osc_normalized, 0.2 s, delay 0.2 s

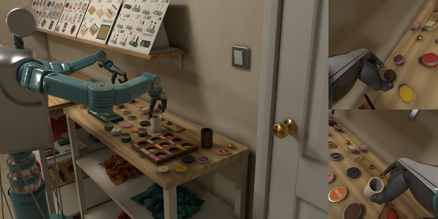R 579 -308 97, -7 24 -97, 96 29 0, 49, tips 15 3 124, 15 90 125, 6 44 74. L 664 241 85, -6 -14 -99, -90 43 0, 35, tips 14 -13 124, 15 -81 126, 6 -44 74. Base. Camera -211 -1596 656, 51 79 -34, 83 -55 -4

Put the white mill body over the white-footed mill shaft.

[-0.010, 0.028, -0.081, 0.000, 0.000, 0.000, 0.15, 0.000, 0.041, 0.000, 0.000, -0.033, 0.000, 0.000, 0.000, 0.000, 0.000, 0.000, 0.000, 0.000, 0.000, 0.000, 0.28, 0.000, 0.000, 0.000, 0.000, 0.000, 0.000, 0.000, 0.000, 0.000, 0.000, 0.000, 0.000]
